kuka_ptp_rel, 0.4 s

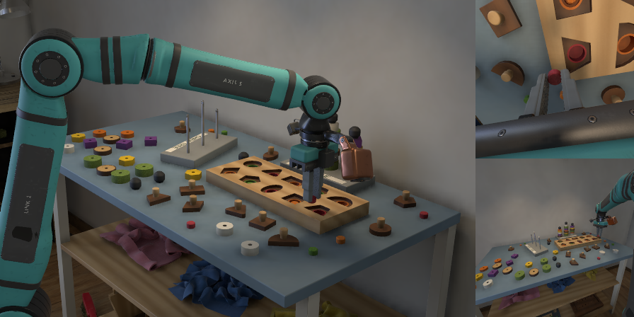R joints 9 8 97 -1 76 57, 720 -102 908, -1 -1 -100, 91 42 -1, 19. Camera 119 -1397 1512, 29 89 -34, 95 -31 1

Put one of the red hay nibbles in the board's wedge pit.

PTP_REL {A1 -1.53, A2 1.92, A3 -0.29, A4 0.00, A5 -1.66, A6 1.53}
GRIP(15.9)
